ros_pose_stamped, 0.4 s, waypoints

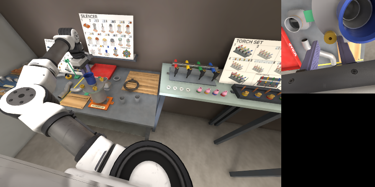R 679 451 224, 0 0 -100, -100 -6 0, 35. Base. Head 11 49. Camera 247 16 610, 65 13 -75, 20 -98 0
pose: {position: {x: 0.6787, y: 0.4507, z: 0.2242}, orientation: {x: -0.728, y: 0.686, z: 0.002, w: 0.001}}
gripper: {position: 0.0351}
base: {forward: 0.0000, left: 0.0000, turn_left: 0.000}
head: {pan: 0.199, tilt: 0.848}

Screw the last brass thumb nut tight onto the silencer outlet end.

pose: {position: {x: 0.6775, y: 0.4499, z: 0.2232}, orientation: {x: -0.962, y: 0.272, z: 0.004, w: 0.001}}
base: {forward: -0.0001, left: 0.0000, turn_left: 0.000}
head: {pan: 0.198, tilt: 0.848}
